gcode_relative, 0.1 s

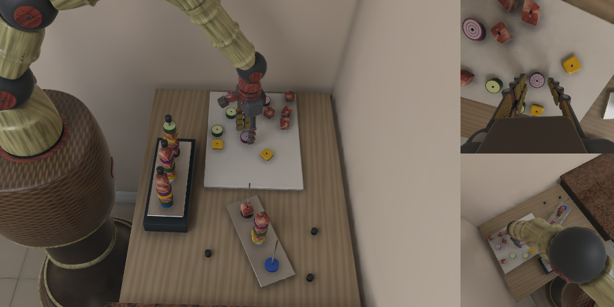R 620 85 49, 0 0 -100, 22 -97 0, 51. Base. Camera 439 -770 1138, 9 58 -81, 99 -13 1

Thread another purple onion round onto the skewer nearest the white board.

G91 G1 X0.0 Y0.4 Z-2.1 A0.0 B0.0 C0.0 S33.6
